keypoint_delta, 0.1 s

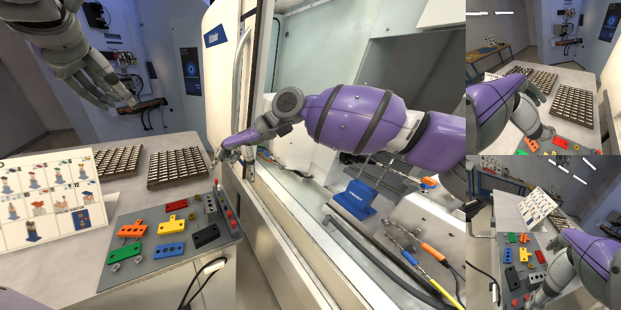R -4 262 345, -15 98 -13, -94 -10 33, 72, tips 15 -12 123, 15 106 124, 6 44 74, -10 40 67. L -238 69 344, 25 87 43, 87 0 -50, 52, tips 15 -13 124, 21 -80 126, 4 -80 125, -12 -81 122. Base. Head 15 31. Camera 1457, 0 51 86, 100 0 0

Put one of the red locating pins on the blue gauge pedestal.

R501501504495500500503501498t500500500i500499500m500500501r500500500 L500501505504501496497501501t500500500i500501500m500500500r500501500 B521506470
